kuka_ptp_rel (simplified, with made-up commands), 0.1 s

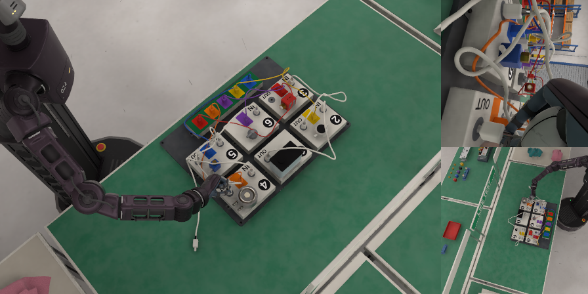R joints 48 41 -58 57 126 -40 -138, 633 -209 79, 76 12 -65, -8 99 8, 0, tips 11 31 104, 14 47 105, 5 37 55, -8 33 50, -18 33 45. Torso joints 736. Base. Camera 754 -737 1486, -10 43 -90, 99 13 -5

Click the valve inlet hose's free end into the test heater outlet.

PTP_REL {A1 -0.24, A2 -0.64, A3 0.43, A4 -1.20, A5 0.19, A6 -0.41, A7 -0.98}
SET_thumb({thumb_x 0.4, thumb_y 1.4, thumb_z -0.2})
SET_ring({ring_x 0.1, ring_y 0.9, ring_z -1.6})
